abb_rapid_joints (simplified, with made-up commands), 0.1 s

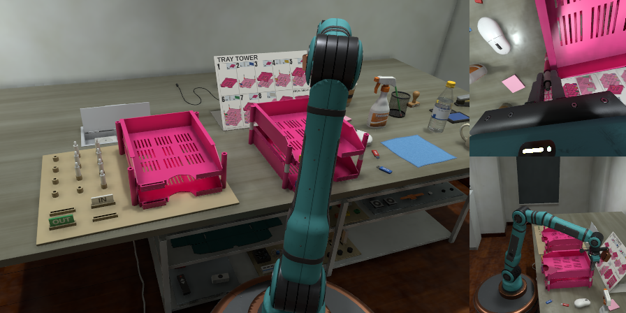R joints 40 10 91 0 79 -32, 595 -443 183, -1 0 -100, 14 99 0, 14. Camera -483 514 734, 75 -41 -52, -46 -89 4
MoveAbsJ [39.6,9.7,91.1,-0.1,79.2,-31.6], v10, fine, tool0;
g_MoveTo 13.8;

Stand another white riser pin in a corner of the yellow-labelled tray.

MoveAbsJ [39.6,9.7,91.9,-0.1,78.4,-31.7], v60, fine, tool0;
g_MoveTo 0.2;
